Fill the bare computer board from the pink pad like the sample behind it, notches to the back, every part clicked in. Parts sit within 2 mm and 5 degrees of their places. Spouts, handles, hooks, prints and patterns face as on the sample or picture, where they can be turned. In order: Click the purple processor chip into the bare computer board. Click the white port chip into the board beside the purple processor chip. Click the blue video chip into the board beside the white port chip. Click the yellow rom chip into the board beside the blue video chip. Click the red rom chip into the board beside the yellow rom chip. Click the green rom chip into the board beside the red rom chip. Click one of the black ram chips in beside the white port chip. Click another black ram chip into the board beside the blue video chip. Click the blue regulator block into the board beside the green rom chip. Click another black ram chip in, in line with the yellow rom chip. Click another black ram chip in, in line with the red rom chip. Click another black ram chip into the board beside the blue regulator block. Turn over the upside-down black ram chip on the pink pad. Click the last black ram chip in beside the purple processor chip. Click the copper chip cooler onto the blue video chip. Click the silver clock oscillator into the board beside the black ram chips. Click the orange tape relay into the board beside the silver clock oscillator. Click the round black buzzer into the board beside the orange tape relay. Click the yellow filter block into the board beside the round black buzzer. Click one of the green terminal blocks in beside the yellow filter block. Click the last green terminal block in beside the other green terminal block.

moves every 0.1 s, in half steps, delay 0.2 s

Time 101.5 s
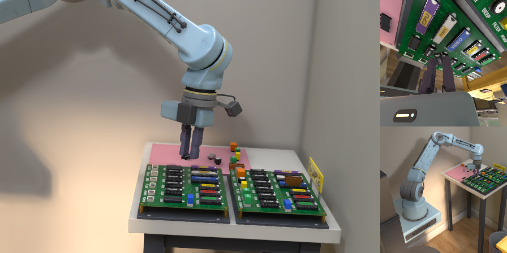C514 R506583537492600496562502421014e444501574

R478508413500574500500
R478510416500558500500
R482514425500536500500
R484522438500520500500
R491526462500510500500
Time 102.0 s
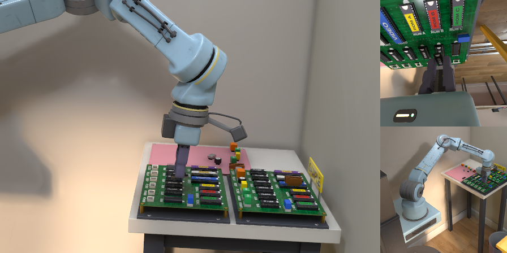C514 R501586513490599502502502400014e450507565

R496526488
R501516502
hold
R500500500
hold
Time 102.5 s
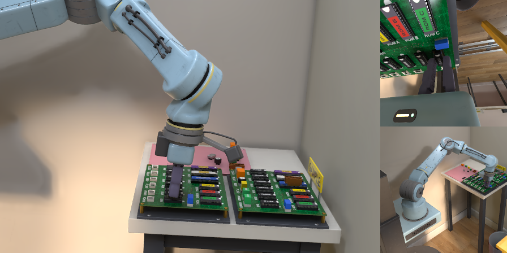C514 R500591510490599502500502400014e452510562

hold
R498502501
R498506501
R498512501
R498516501
R498518501
R498526501
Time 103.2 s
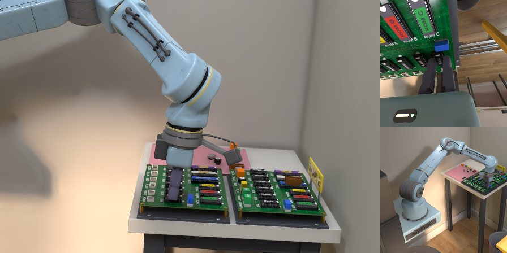C514 R500592510490600502500502400014e453511562

R498528501
hold
hold
hold
R498514501
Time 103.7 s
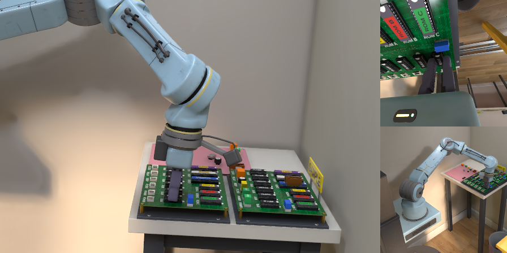C514 R500593510491600503500503400014e453511562

R500506500
R500504500
R500502500500500500510
R500502500500500500504
hold
hold
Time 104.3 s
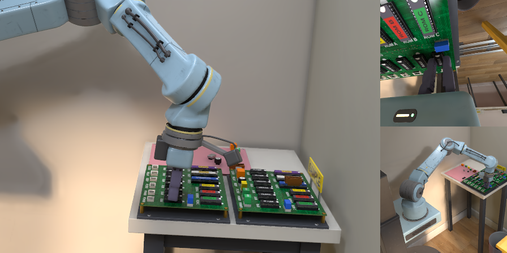C514 R500593510490599502500502400021e453511562

hold
hold
R500492500
R500486500
R500486500
R500490500499500498482
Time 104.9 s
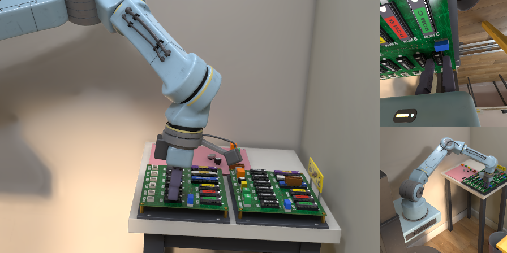C514 R500591510490599502500502400018e452510562

R500496507499500488500
R502500513499500481500
R501502512500500486500
R499504503
R500504500
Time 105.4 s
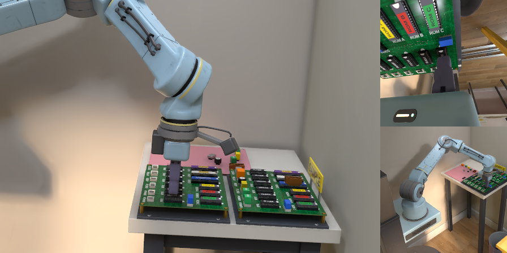C514 R500590512500600502500502400000e450507565

hold
hold
R500508500
R500516500
R500520500
R500526500
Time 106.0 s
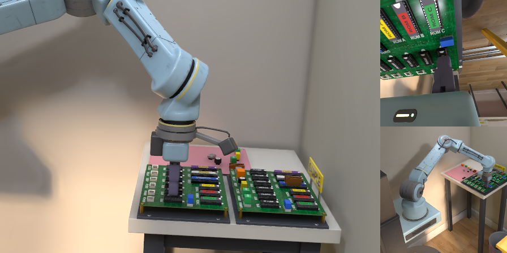C514 R500592512500600502500502400000e450507565

R500534500
R501542502
R501542502
hold
hold
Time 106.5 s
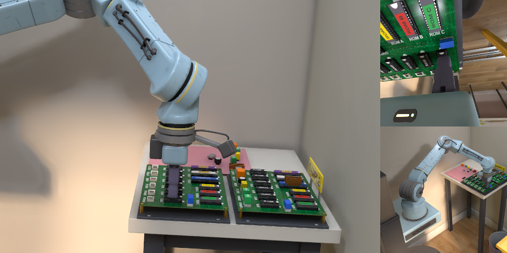C514 R500592512501600502500502400000e451508565

R501522502e503516505
R501502502501500502510e501506504
R501490502e497494502
R501478502500500500518
R501470504499498498500
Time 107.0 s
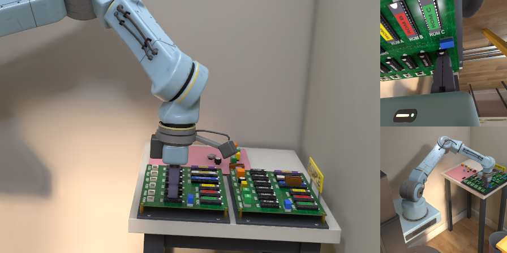C514 R500591512500600502500502400013e450508565

R500472510499492498512
R497480517501484497500
R499486523501476494514
R499488527502466492500
R499490530502454492500
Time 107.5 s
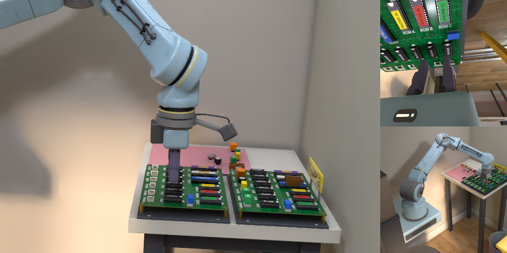C514 R500585516503600503515502401038e447502567

R498494528503444491500
R498496528506436488500
R498496528510428486500
R499494530511418485500e488458458
R499496530514416488500
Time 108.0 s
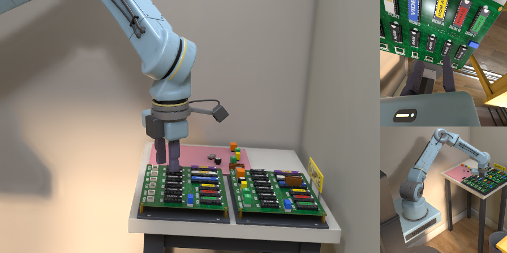C514 R499583523510599511562502422038e443490564

R499498530513416491500
R499496530517418493500
R497498531518416495500
R499498530518414497500
R499500530517416500500
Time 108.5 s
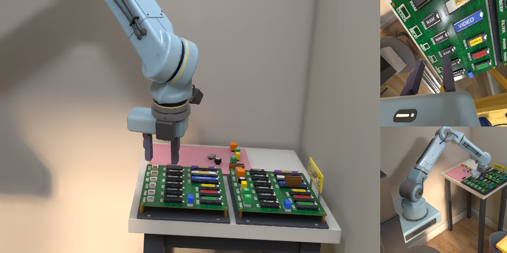C514 R499582532502595532600501490038e442484549

R499500530518416505500
R499500530517416507500
R499502530514418510500
R499502530512416511500
R497502531511416512500
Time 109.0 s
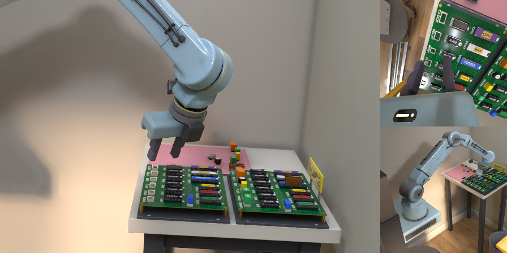C514 R498581540469588536576500565038e448492540

R497502531510416515500
R497504531506416515500e524556534
R498504528504416517500e519554548
R497504531501416516500
R499506530497416517500
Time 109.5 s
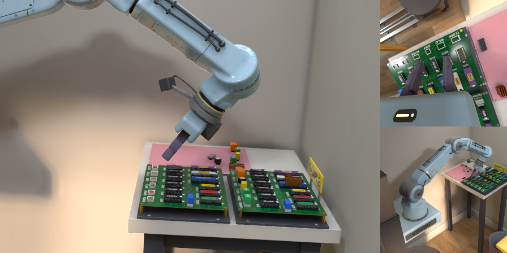C514 R497582549439579500499499600038e454506546

R497504531494416516500
R496504529493416515500
R496504529490416514500
R499506530489416512500
R498506528487420509500
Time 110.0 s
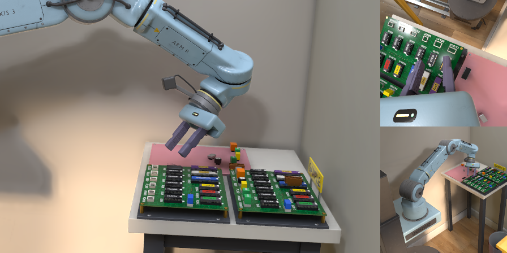C514 R496583556447570453433499575038e452512565

R496506529487428506500
R496510529488438504500
R498510528490446502500
R498512526491458501500
R498514526493468500500
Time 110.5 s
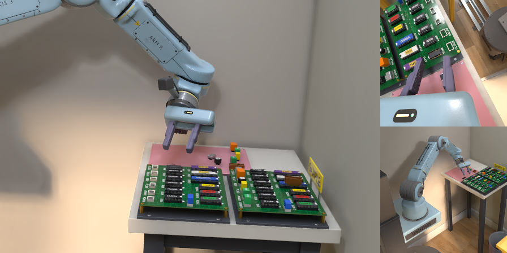C514 R495586564484560422402500519038e443505581

R499520523496478501500
R499522516497488499500
R498526508
R499524503500498500500
R500514500
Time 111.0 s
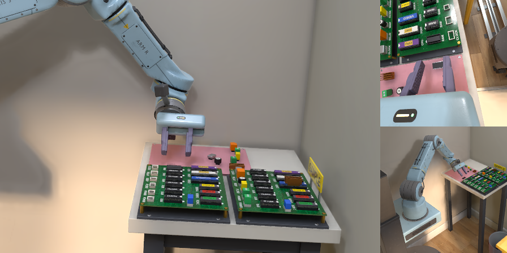C514 R495591569499557418400500501038e441507586

hold
R500500500
hold
R500502500
R500510500
R498518501
R498518501
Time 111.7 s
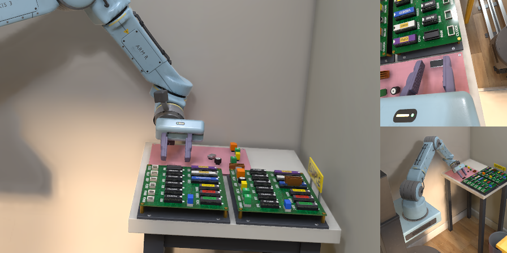C514 R495593569499557418400500501038e441509586

R500512500
R500506500
R500502500500500500462
hold
hold
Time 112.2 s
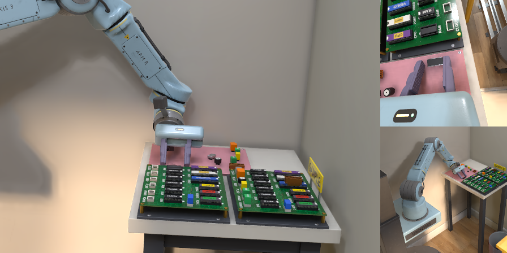C514 R495596569500557418400500501038e442511587

hold
hold
hold
hold
hold
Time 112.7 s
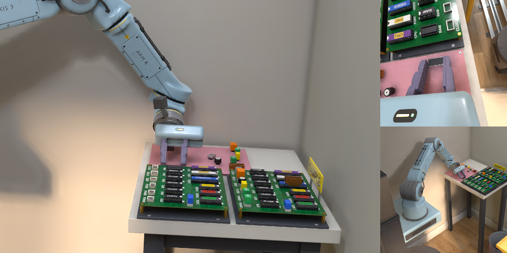C514 R495596569500557418400500501030e442511587

R498492501
R497482499
R500476500500502500500
R502476499502504499500
R501476502509506499500
R501474504517510500500
R501476509526516499500
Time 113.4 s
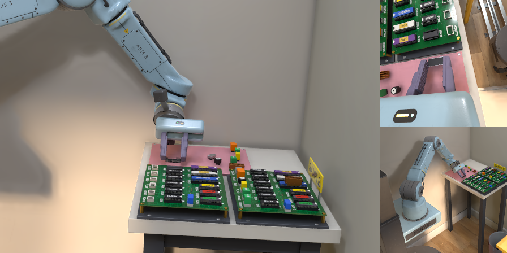C514 R495591569498559420400500503030e441506585

R501480512534522496500
R501482512539528493500
R503482515543532492500
R503484518545530488500
R502486520546530485500
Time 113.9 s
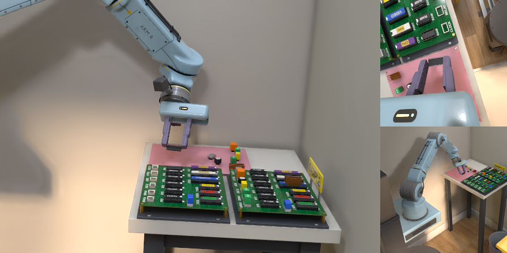C514 R495585572487579441402500522030e443496572

R500490522543530482500
R503494522542532480500
R502496523541532479500
R502498523539530475500
R503500525538530474500
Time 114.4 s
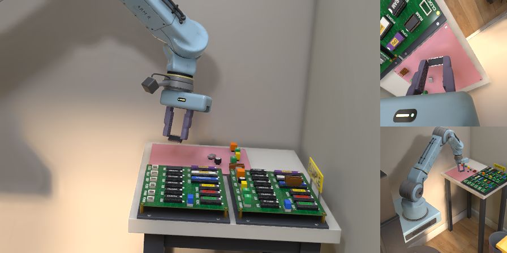C514 R495583579491599486415499552030e441484556

R504502524537530472500
R503508522534530469500
R502510520532530466500
R502512520529530465500
R504516519528528466500
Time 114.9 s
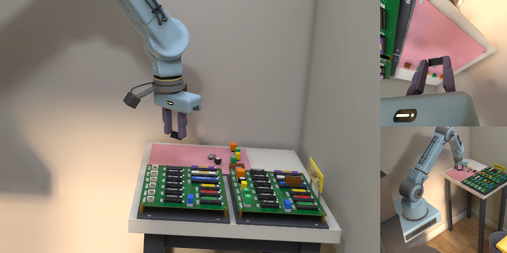C514 R496584585519596518433499574030e437476547

R503518518521524471500
R501520512515518475500
R501520509510512483500
R502522503505506489500
R501524502
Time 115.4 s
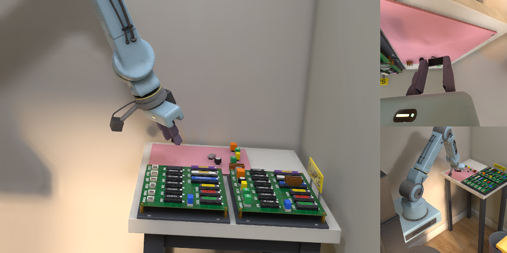C514 R496589589545585528448499585030e437477552

R501524502502502499500
R502524499
R500522500500500500500
hold
R500504500
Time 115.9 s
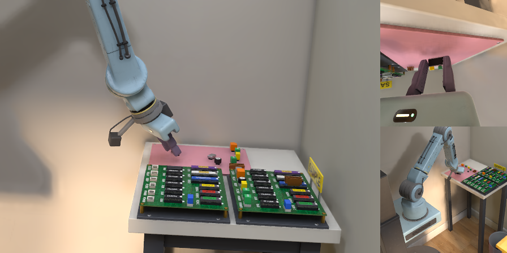C514 R497595589548583529450498587030e440481553

hold
hold
R501502502
R501506502
hold
R498502501500500500510
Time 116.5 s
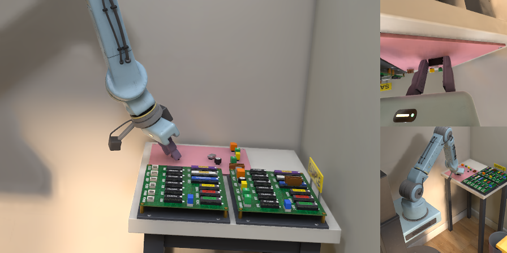C514 R497597589548583529450499587030e440482554

R498502501500500500508
hold
hold
hold
R499498503
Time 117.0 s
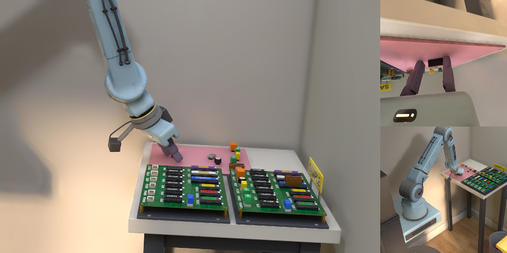C514 R497597589548583529450499587038e440482554

R498498504
hold
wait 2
R500494500
R500488500
R500486500497500507500
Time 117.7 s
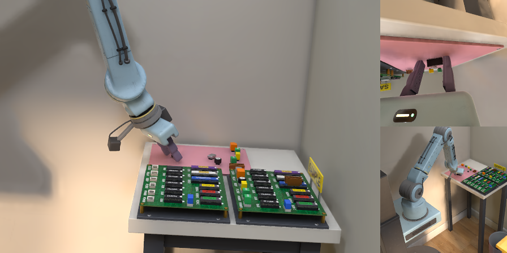C514 R496596590548583529450499587038e440482555

R503486501493500515500
R503486501487500524500
R500490500483500529500
R501496502481500533500
R501500502481498533500
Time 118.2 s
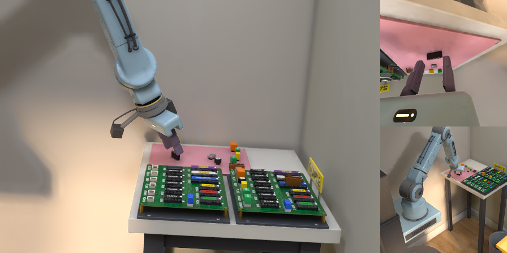C514 R497593590534592521451499587038e438479557

R503500501481498533500
R501500502482500534500
R501502502481500535500
R500500500481500533500
R500500500481500533500
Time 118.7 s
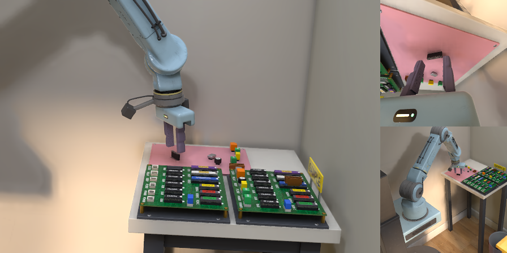C514 R497592590504600504450499587038e441486563

R500500500481500533500
R501502502481500533500
R501500502481500533500
R501502502483500531500
R500502500486500529500
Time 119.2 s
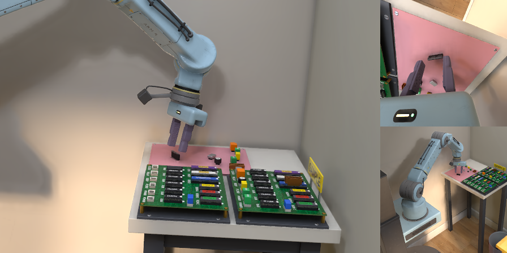C514 R498592590474596486450500587038e446501570

R499500498489502522500
R500500500491502516500
R499500503496500508500
hold
hold
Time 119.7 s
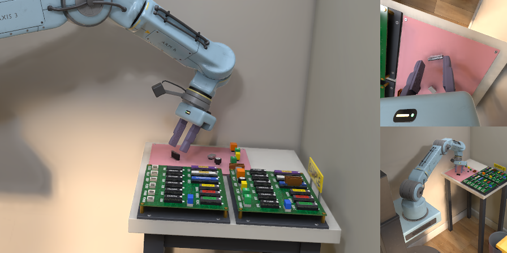C514 R498592591458588477451499587038e450516574

R499500498
R499502498
R502512499
R502522499
R500522500
